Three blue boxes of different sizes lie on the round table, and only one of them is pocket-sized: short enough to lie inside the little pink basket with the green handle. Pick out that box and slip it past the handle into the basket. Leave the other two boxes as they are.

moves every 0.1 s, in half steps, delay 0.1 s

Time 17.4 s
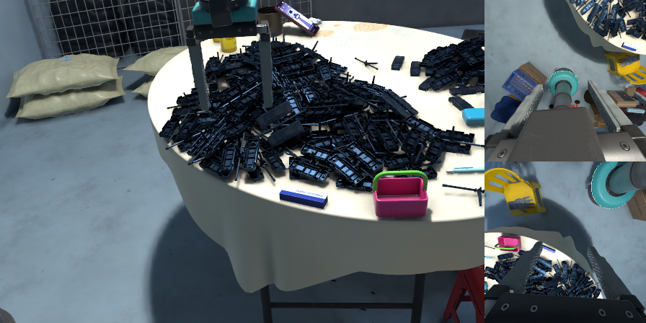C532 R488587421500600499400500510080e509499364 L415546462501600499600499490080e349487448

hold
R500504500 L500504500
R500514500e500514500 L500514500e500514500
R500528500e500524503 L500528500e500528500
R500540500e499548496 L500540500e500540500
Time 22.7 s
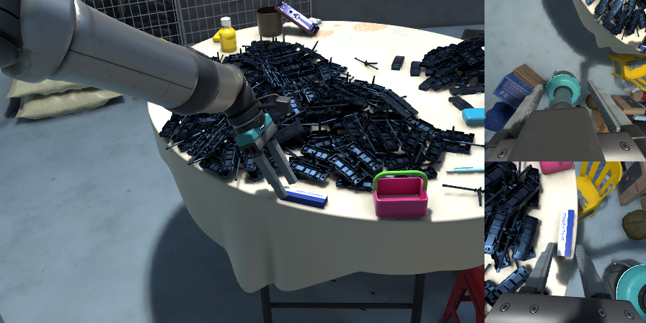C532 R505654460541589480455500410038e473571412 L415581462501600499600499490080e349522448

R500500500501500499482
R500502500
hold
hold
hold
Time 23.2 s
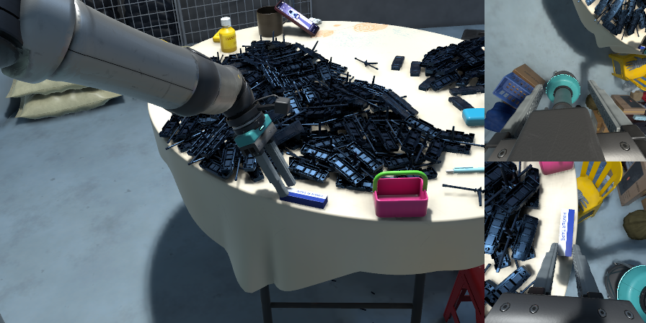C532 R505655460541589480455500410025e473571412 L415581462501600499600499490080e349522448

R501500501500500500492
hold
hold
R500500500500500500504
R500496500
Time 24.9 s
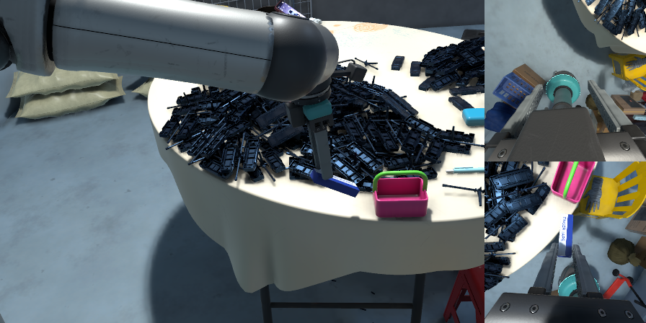C532 R522632438510600501525499403025e505549375 L415581462501600499600499490080e349522448

R517496483
hold
hold
hold
R518502504504500490500
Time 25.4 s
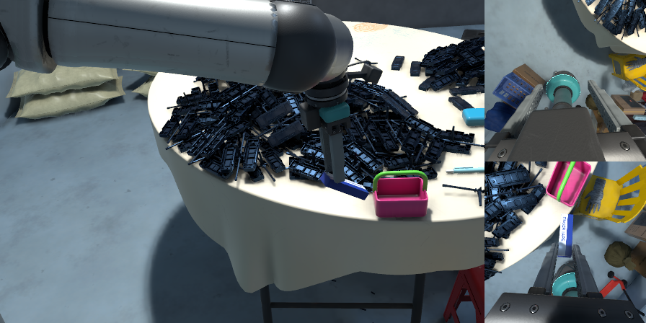C532 R524632436508600502528500404025e506548374 L415581462501600499600499490080e349522448

R537506508507500479500
R544510509508502474500
R541514512507502479500
R538520512504500487500
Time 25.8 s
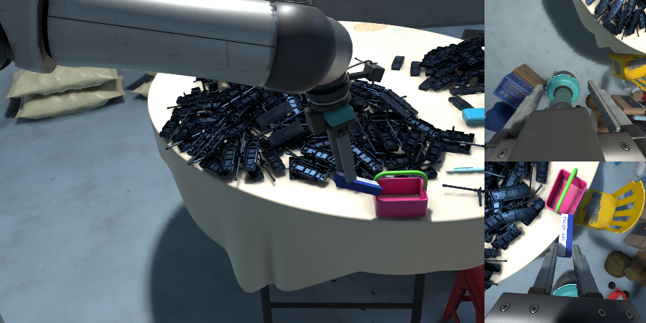C532 R533634438523597507527500404025e505549374 L415581462501600500600499490080e349522448

R534524511
R531526508
R531526508501500499500
R527522507
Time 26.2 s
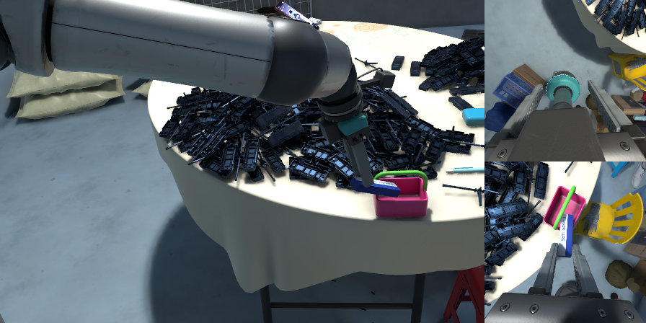C532 R539638440525597507528500404025e503554378 L415581462501600500600499490080e349522448

R520516505
R513508504
hold
hold
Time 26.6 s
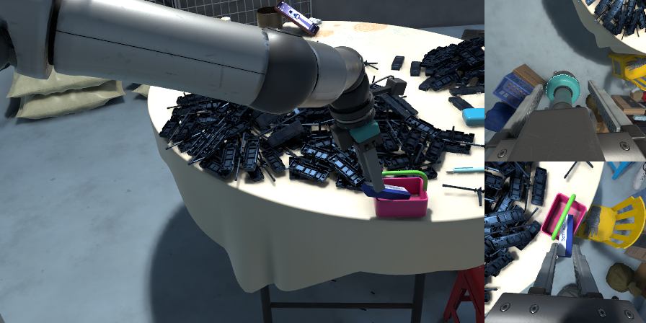C532 R543641441526596508528501404025e502557380 L415581462501600500600499490080e349522448

hold
R499500499500500500510
R500500500500500500509
R500500500
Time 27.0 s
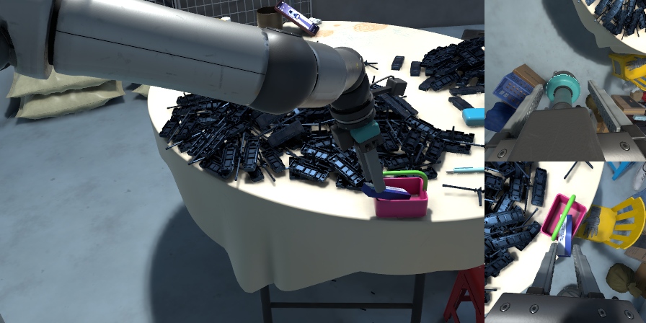C532 R543641441526596508528501404034e502556380 L415581462501600499600499490080e349522448

hold
R490502499497500506500
R474504495493498516500
R466512492495498517500
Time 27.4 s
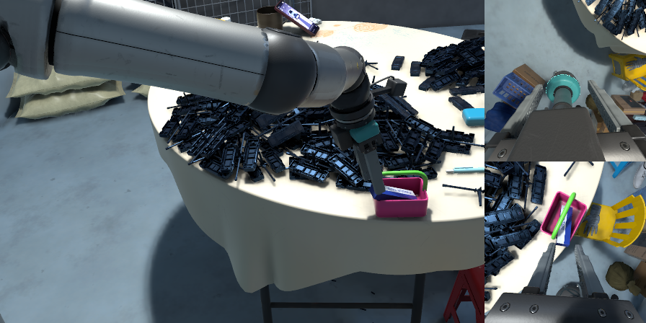C532 R540642441521598506528500404034e501557381 L415581462501600499600499490080e349522448

R469522492
R479524493
R490512499
hold
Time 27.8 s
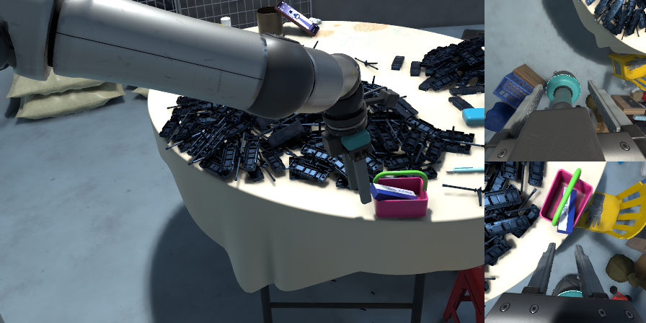C532 R536646439517598505528500404034e501558380 L415581462501600499600499490080e349522448

hold
R500500500500500500479
hold
hold
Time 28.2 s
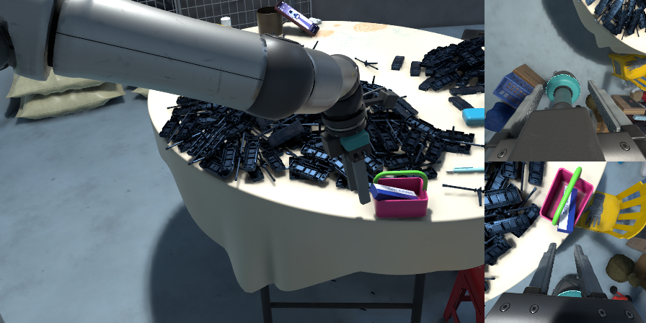C532 R536646439517598505528500404022e501558380 L415581462501600499600499490080e349522448

hold
hold
hold
R507500501
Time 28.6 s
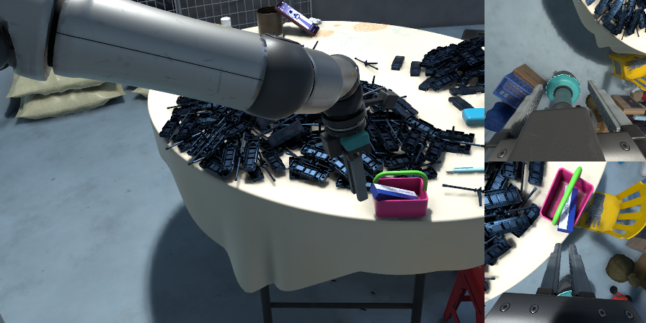C532 R536646439517598505528500404013e501558380 L415581462501600499600499490080e349522448

R518502504
R524504507
R523504508
R517502505
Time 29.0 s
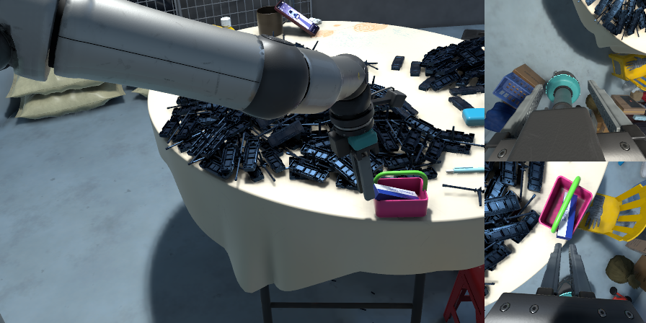C532 R540646441517598505528500404013e499560384 L415581462501600500600499490080e349522448

R510502504
R507502501
hold
hold
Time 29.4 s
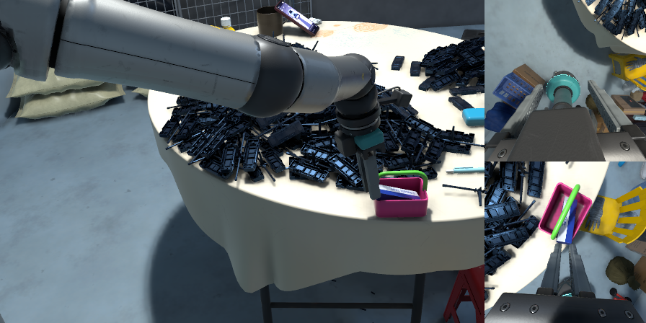C532 R542646441517598505528500404013e498560386 L415581462501600500600499490080e349522448

hold
R486490497
R469476492500500500540
R460460486500500500540
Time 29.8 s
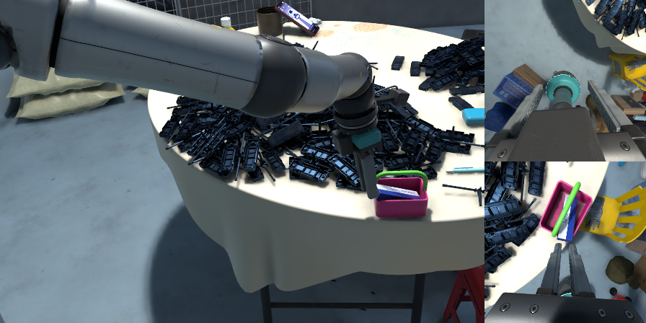C532 R538644440517598505528500404015e500558382 L415581462501600499600499490080e349522448

R457448486499500501540
R459442488499500501540
R463442489500500500540
R470450490501500501538
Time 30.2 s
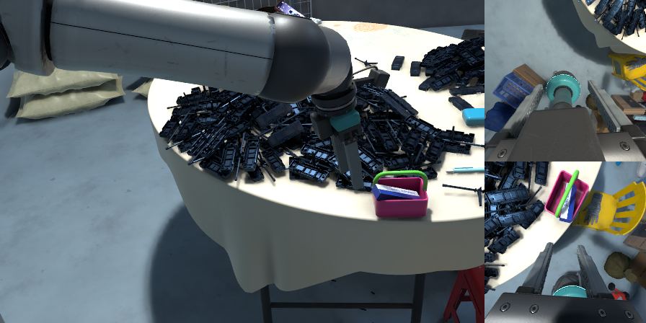C532 R530633438518598505529500404051e506548374 L415581462501600499600499490080e349522448

R476462493
R486480497499500501500
hold
hold
